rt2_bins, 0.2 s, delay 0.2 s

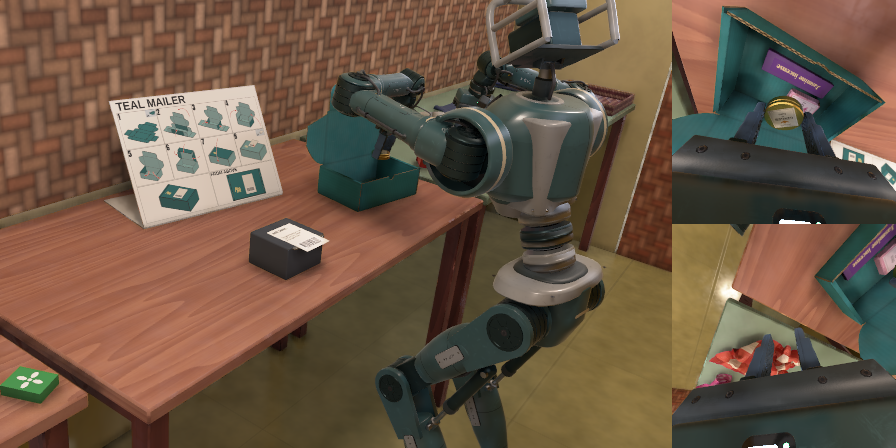R 370 -247 181, 22 3 -98, 55 82 15, 30. L 480 -38 125, 24 8 -97, -25 97 2, 51. Base. Camera -705 1386 723, 62 -67 -41, -70 -71 10

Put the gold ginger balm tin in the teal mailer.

0 128 128 128 128 128 128 185 130 126 128 128 128 123 142 128 128 128
